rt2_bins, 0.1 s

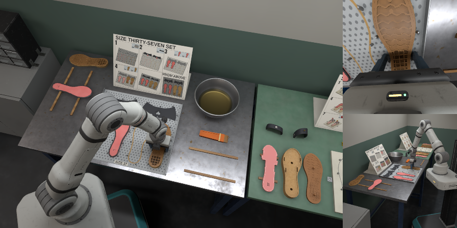R 202 -432 871, 0 0 -100, -58 -82 0, 71. Base. Camera -272 -312 2105, 45 -18 -88, -37 -93 0

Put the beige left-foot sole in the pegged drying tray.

0 128 128 136 128 128 128 90 128 128 128
